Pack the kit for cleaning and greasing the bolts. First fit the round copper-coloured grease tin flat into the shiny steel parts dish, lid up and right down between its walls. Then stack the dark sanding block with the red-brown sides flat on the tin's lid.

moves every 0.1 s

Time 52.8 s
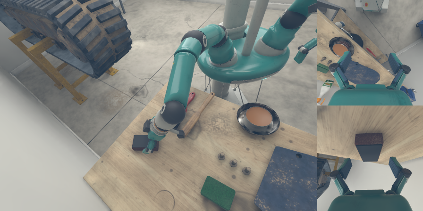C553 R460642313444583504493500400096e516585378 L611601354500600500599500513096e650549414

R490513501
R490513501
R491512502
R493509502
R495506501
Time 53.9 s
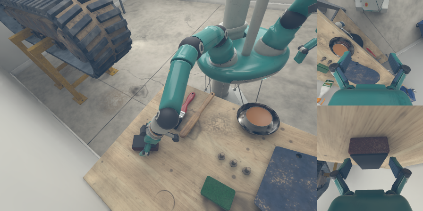C553 R455650313444583504493500400096e513590377 L611600354500600500599500513096e650549414

R500498500500500500460
R500498501500500500460
R500499501500500500465
hold
hold
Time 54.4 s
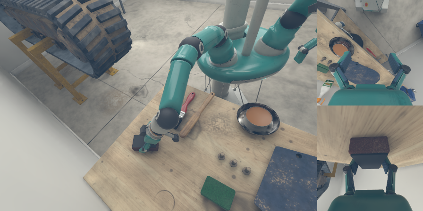C553 R455650313444583504493500400061e513590377 L611600354500600500599500513096e650549414

hold
R500498500
R500493500500498500500
R500485500500495500500
R501472501500491500500
R503462500500487500500
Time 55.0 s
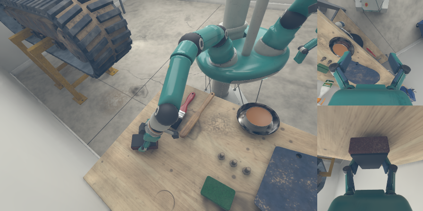C553 R455644313444583500501501400061e514585379 L611601354500600500599500513096e650549414

R513458501499484500500
R525460503500483500500
R537469505500482500500
R545480505500482499500
R548489506500482499500
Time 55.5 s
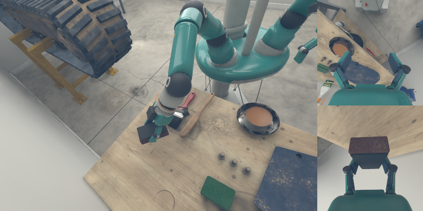C553 R470627314447583482533500405061e519565393 L611600354500600500599500513096e650549414

R550495506500482499500
R550498506500482500500
R550498506501482500500
R550498506501482499500
R550498506500482499500
